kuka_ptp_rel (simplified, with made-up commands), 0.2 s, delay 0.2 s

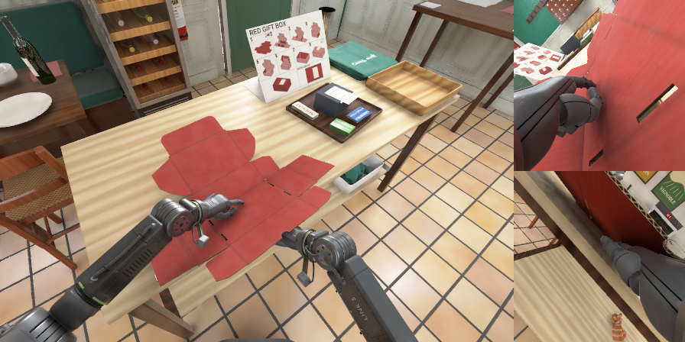R joints -8 16 -21 111 -144 52 149, 396 -51 777, 15 18 -97, 63 74 24, 24, tips 47 87 63, 23 120 81, 5 127 87, -15 124 79, -34 104 70. L joints 12 31 -37 102 40 -43 -7, 473 90 788, 13 -17 -98, -73 65 -21, 0, tips 27 -68 76, 22 -101 98, 4 -34 54, -9 -32 50, -18 -32 46. Torso joints 753. Base. Head 0 50. Camera 123 1 1419, 64 0 -77, 0 -100 0

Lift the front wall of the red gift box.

R: PTP_REL {A1 -0.67, A2 0.44, A3 0.20, A4 0.63, A5 0.56, A6 -0.66, A7 -0.44}
R: GRIP(26.8)
R: SET_middle({middle_x -1.2, middle_y 0.7, middle_z -1.1})
L: SET_thumb({thumb_x 0.1, thumb_y 1.5, thumb_z 1.1})
L: SET_index({index_x 0.6, index_y 3.9, index_z 0.4})
